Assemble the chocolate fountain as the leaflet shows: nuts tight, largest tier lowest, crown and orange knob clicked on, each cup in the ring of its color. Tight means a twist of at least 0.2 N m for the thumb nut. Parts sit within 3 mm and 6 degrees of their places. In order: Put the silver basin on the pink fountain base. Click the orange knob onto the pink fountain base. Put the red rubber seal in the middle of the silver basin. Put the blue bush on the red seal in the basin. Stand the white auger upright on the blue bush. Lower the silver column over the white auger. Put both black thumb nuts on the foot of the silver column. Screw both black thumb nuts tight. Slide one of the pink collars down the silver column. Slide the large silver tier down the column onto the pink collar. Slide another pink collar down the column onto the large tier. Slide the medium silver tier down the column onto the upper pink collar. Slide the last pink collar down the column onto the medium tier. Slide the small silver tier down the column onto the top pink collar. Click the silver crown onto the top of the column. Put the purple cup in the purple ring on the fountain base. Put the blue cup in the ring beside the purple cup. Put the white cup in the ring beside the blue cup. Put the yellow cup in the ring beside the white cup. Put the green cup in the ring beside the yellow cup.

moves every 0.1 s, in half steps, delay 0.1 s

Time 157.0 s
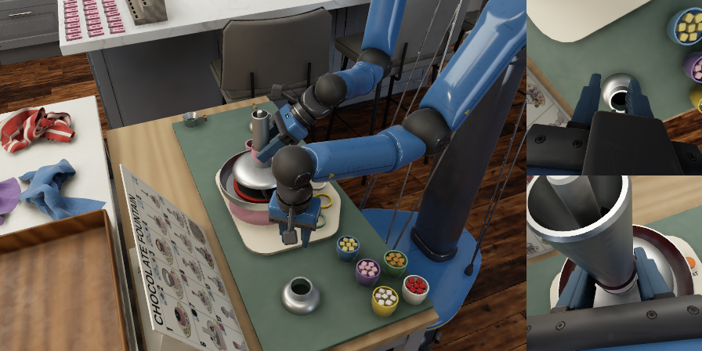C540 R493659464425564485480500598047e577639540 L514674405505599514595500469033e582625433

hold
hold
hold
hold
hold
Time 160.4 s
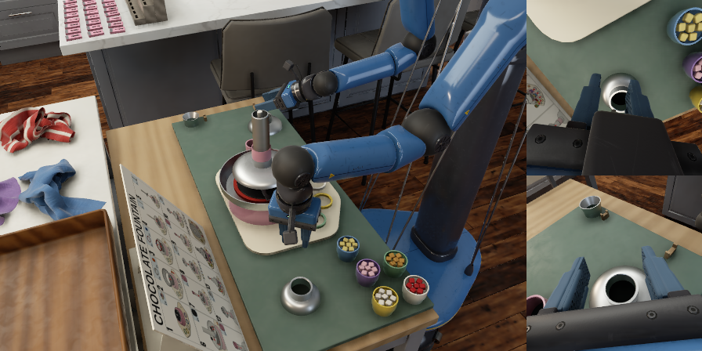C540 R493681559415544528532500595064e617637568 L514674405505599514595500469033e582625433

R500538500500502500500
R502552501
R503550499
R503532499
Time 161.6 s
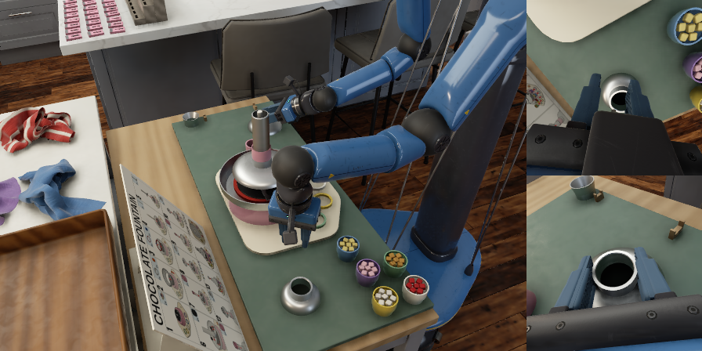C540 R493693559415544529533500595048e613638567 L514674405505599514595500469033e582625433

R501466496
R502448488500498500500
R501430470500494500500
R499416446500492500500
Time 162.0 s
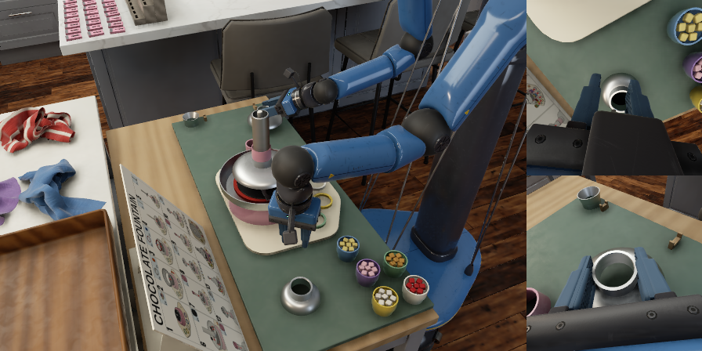C540 R494682556414544527531500595048e615637570 L514674405505599514595500469033e582625433

R498408428500490500500
R498406418500486500500
R497406413500486500500
R498406411500486500500
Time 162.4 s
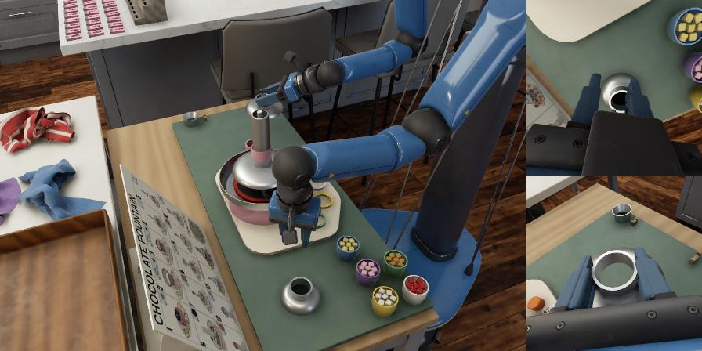C540 R493662539412544520522500598048e610638574 L514674405505599514595500469033e582625433

R498406411500486500500
R497404413499486502500
R499404414499486502500
R499404414500486500500
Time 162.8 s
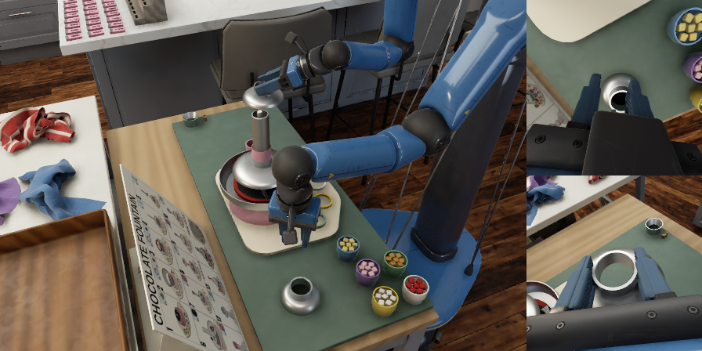C540 R493644522411544512513500599048e601640571 L514674405505599514595500469033e582625433

R498404411500486500500
R498406411500486500500
R499408414500486500500
R499410414500486500500
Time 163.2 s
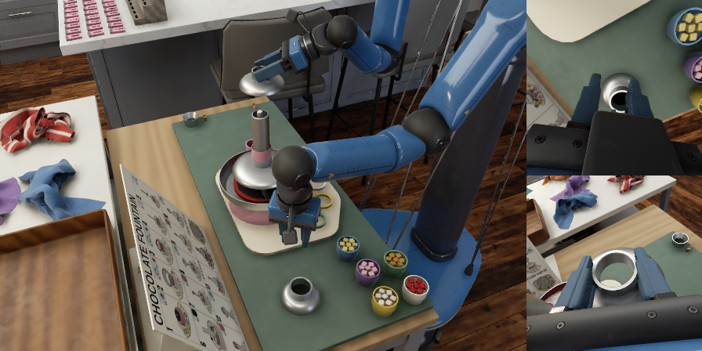C540 R493623502410544502502500600048e587642557 L514674405505599514595500469033e582625433

R499428408499486502500
R500462401499484502500
R499498399500482500500
R499528397498482499500
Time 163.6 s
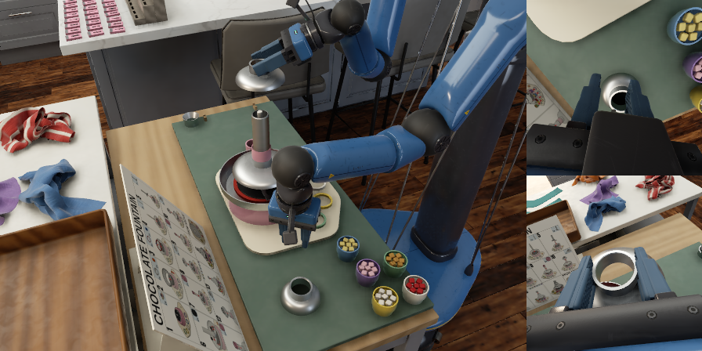C540 R493611481410544492491499600048e577639539 L514674404505599514595500469033e582625433

R500536410498486499500
R502530439500490500500
R500518468500492500500
R500508489
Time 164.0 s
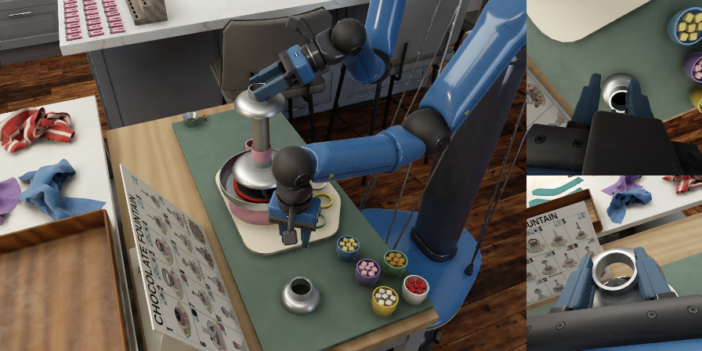C540 R493618464412544483481500598048e575637532 L514674404505599514595500469033e582625433

hold
R502500501
hold
hold
R500502500
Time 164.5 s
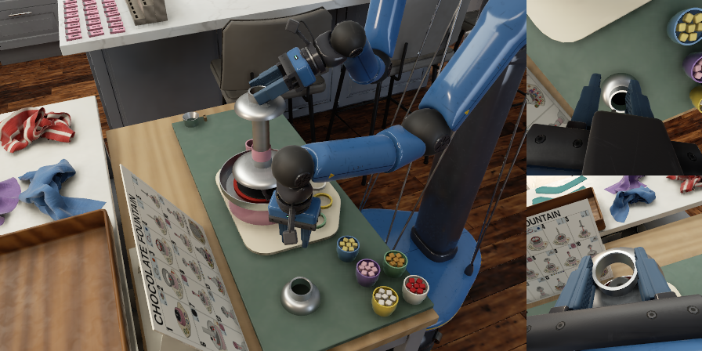C540 R493618464412544483481500598048e575637532 L514674405505599514595500469033e582625433

R499508502
R499520502
R500530500
R500538500
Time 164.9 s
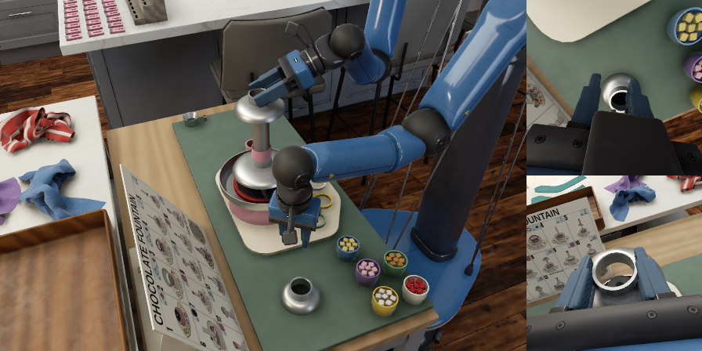C540 R493621464412544483481500598048e576638534 L514674404505599514595500469033e582625433

R500544500
R502554501
R502562501
R500572500
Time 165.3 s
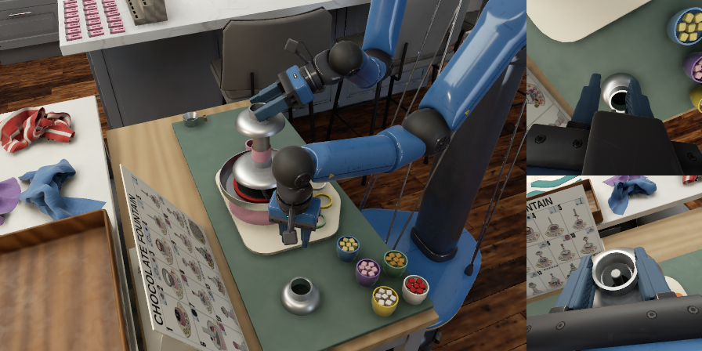C540 R493631464412544483481500598048e578639538 L514674404505599514595500469033e582625433

R500578500
R502570501
R502552501
R502530501
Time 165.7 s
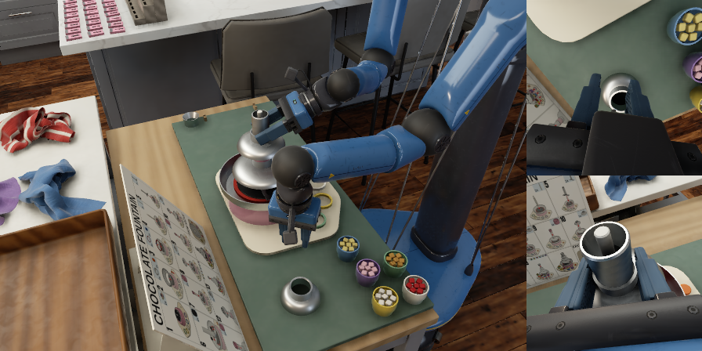C540 R493647464412544483481500598048e580640543 L514674405505599514595500469033e582625433

R500514500
hold
hold
R500500500500500500511
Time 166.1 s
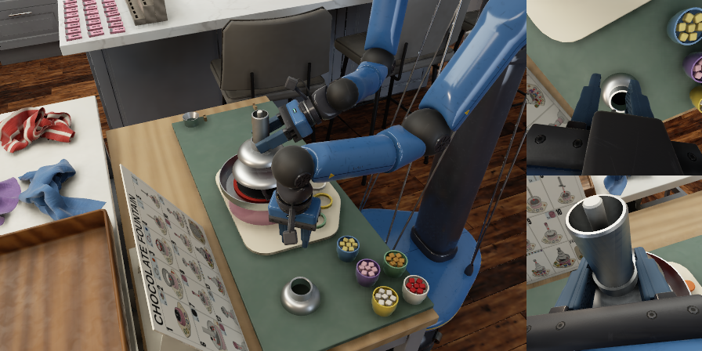C540 R493651464412544483481500598048e581640543 L514674405505599514595500469033e582625433

hold
hold
hold
hold
hold
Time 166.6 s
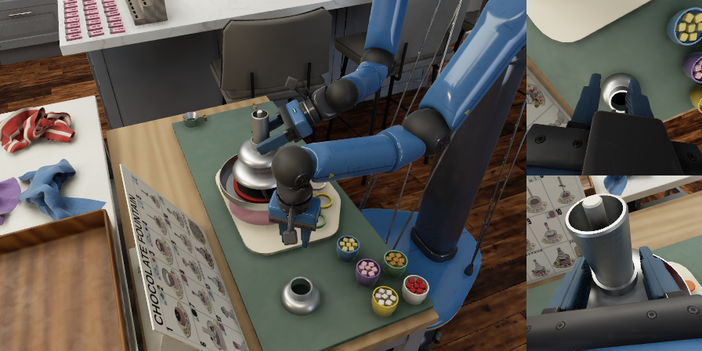C540 R493651464412544483481500598059e581640543 L514674405505599514595500469033e582625433

R502498501 L500500500498500499530
R510492502 L500502494493496502500
R522486504 L501504487483490506500
R542472508 L502510477467484509500
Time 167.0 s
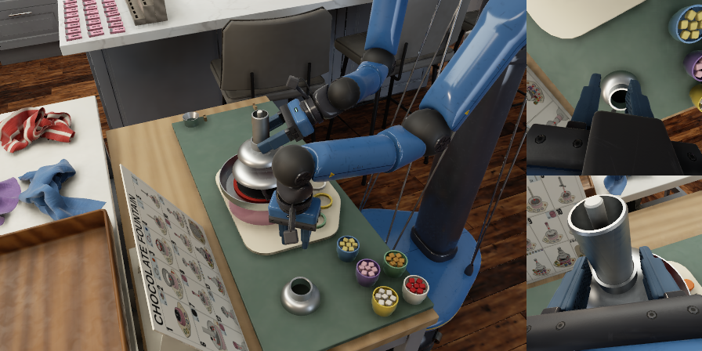C540 R494650464412544483481500598059e581640544 L514675403503599510596500471036e582626434

R559458514 L503514469453476512500
R566454523500504500500 L506514464444472511500
R558456533500510496500 L504514461441472507500
R521476555500522489500 L505514459440472505500
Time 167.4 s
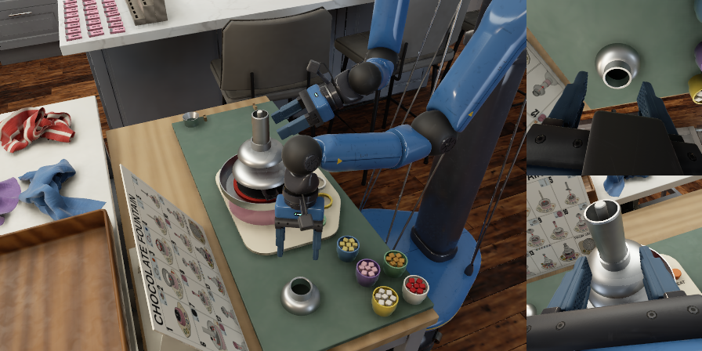C540 R508640469412545485484500599059e585641548 L515678395498595469600499492063e590632443

R481498576502534484504 L505514459439470502500
R450516590502544479500 L504514461441470497500
R436528598500548478500 L505510465446474494500
R439544597498542482500 L504508474459482495500
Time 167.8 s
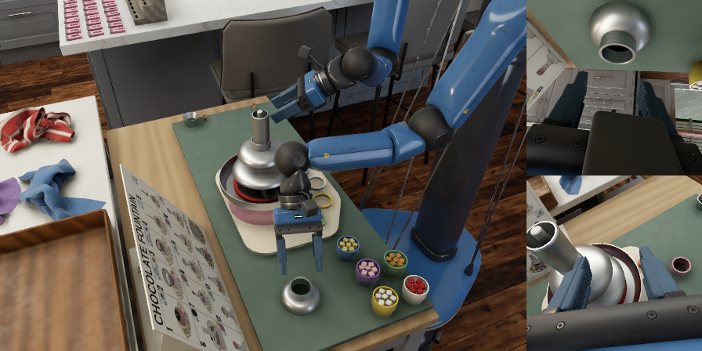C540 R502642485417555507509500600059e583641547 L516681388508577436599499512063e589633446

R450560590497532486500 L504504484474488496500
R463578584499520491500 L502500494486494499500
R472590577500510496500
R476600572
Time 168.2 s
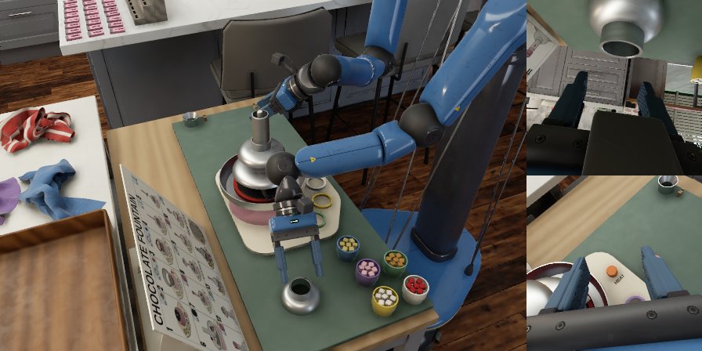C540 R491657504426563523529500596063e582641550 L517682385515564425598500519063e585630447

R477602570500504500500
R480598569500504500500
R482590562498502499500
R486566546498502499500
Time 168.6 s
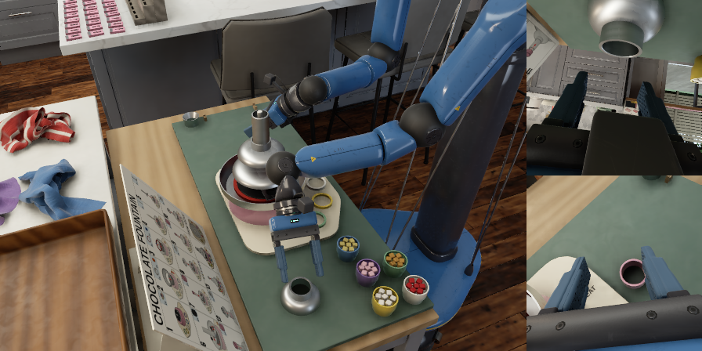C540 R486680520427564524532500595063e589642559 L517681385515564425598500519063e585630447

R491540529
R497520514
hold
R500500500
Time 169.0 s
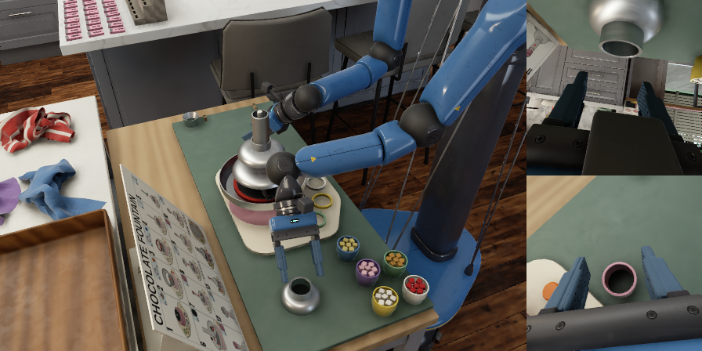C540 R485686524427564525532500595063e590642559 L517682385515564425598500519063e585630447

hold
R500502500
R500514500501500498500
R500530500
R502548501
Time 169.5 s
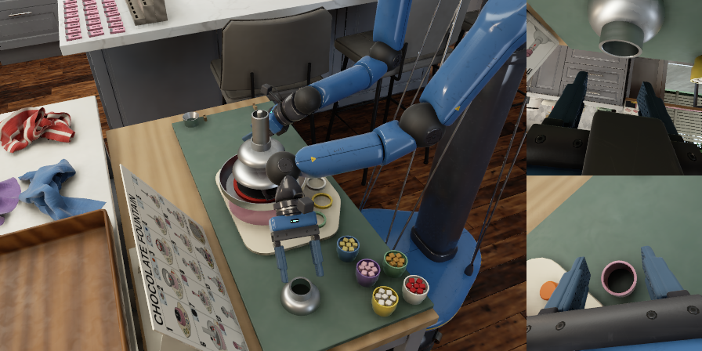C540 R485688524428564525532500595063e590642559 L517681385515564425598500519063e585630447

R502558501
R500544500
R501524498500500500460
R503508499500500500460
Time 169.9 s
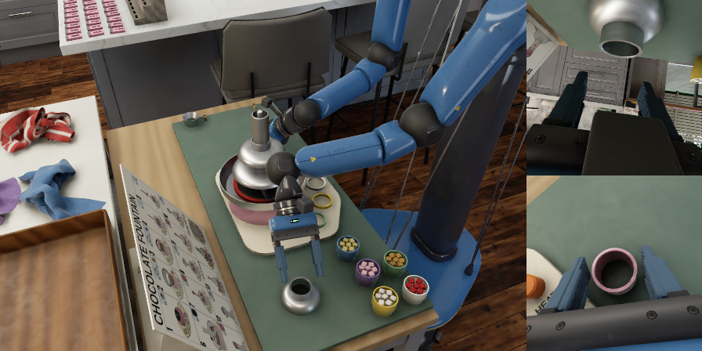C540 R485699524428564525532500595063e588642558 L517681385515564425598500519063e585630447

R502502501500500500460
hold
hold
R500498500500500500460
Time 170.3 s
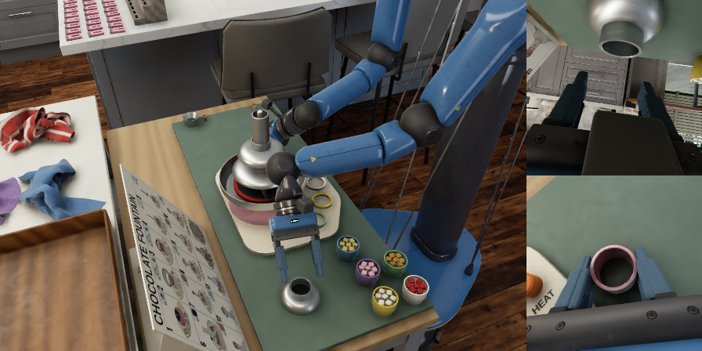C540 R485699524428564525532500595047e588642558 L517681385515564425598500519063e585630447

R500498500500500500490
R500490500500500500490
R500478500500500500490
R502456494
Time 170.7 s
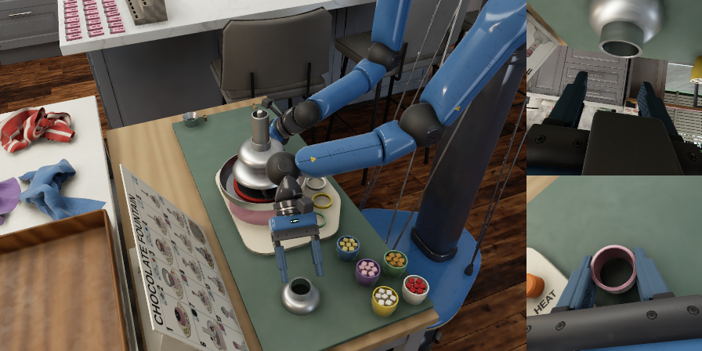C540 R485697524428564525532500595046e588642558 L517682385515564425598500519063e585630447

R503436486500496500500
R504418467500492500500
R505406453500488500500
R506400440500486500500
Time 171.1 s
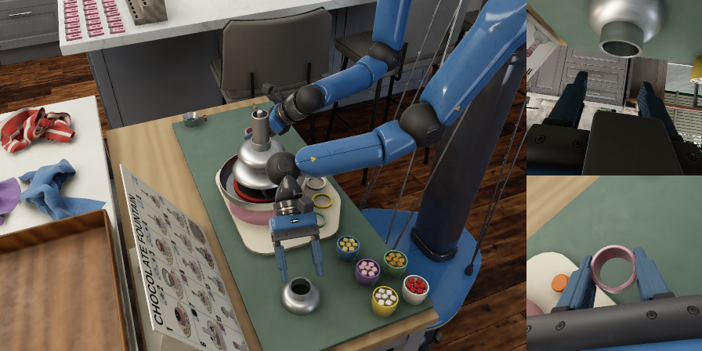C540 R486680518426564521527500596046e589642559 L517681385515564425598500519063e585630447

R506396434500484500500
R509394433500484500500
R509394433500484500500
R508396435500484500500
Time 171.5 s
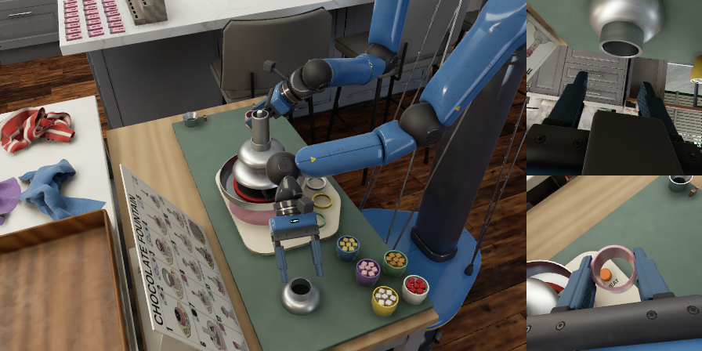C540 R488659505425564513516500599046e585642555 L517682385515564425598500519063e585630447

R508394435500482500500
R509394433500482500500
R507396432500484500500
R508406430500484500500
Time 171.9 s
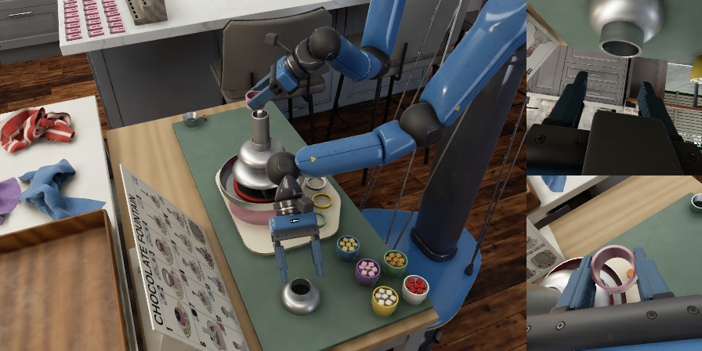C540 R490636490424564503503500600046e578640544 L517681385515564425598500519063e585630447

R510420424500482500500
R511452416500478500500
R512486413500478500500
R510504431499482502500
